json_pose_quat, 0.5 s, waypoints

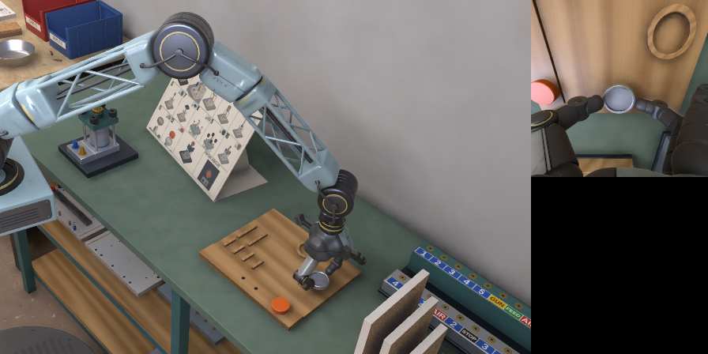R 701 -442 34, 0 0 -100, 98 17 0, 48, tips 0 -37 158, 30 123 158, 0 34 160, -30 124 157. Camera -98 -1224 1187, 48 63 -61, 84 -54 10
{"arm": {"position": [0.701, -0.442, 0.034], "rotation": [0.002, 0.642, 0.766, 0.000], "gripper": 0.048, "thumb": [0.000, -0.037, 0.158], "index": [0.030, 0.123, 0.158], "middle": [0.000, 0.034, 0.160], "ring": [-0.030, 0.124, 0.157]}}

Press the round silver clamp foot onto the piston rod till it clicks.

{"arm": {"gripper": 0.030, "thumb": [0.000, -0.033, 0.159], "index": [0.030, 0.122, 0.158], "middle": [0.000, 0.024, 0.158], "ring": [-0.030, 0.121, 0.159]}}
